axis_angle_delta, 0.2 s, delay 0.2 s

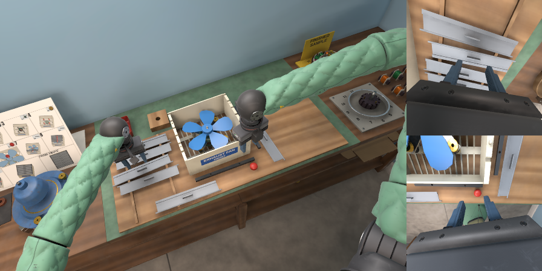R 538 -342 146, 1 0 -100, -27 -96 0, 43. L 853 -55 91, 1 0 -100, 44 90 0, 54. Base. Camera 289 65 879, 45 -38 -81, -75 -65 -11

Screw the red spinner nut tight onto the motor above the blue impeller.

right position: -2.7 -0.1 -6.1; rotation: 0.06 0.11 0.99 4.5
left position: 0.1 0.0 -0.1
base: 0.0 0.0 0.0
